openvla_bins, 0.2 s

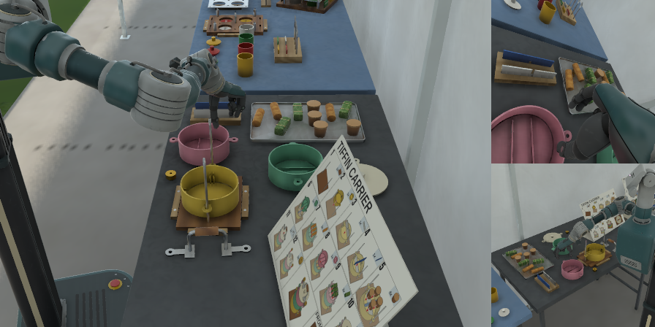R -55 -125 1508, 2 81 58, 62 -47 63, 60, tips 15 8 124, 23 81 125, 6 85 125, -10 40 67, -21 39 60. Base. Camera 867, -1 -82 -58

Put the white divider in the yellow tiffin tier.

124 115 151 125 111 105 105 128 133 128 128 122 128 128 121 128 128 128 128 128 128 128 128 128 128
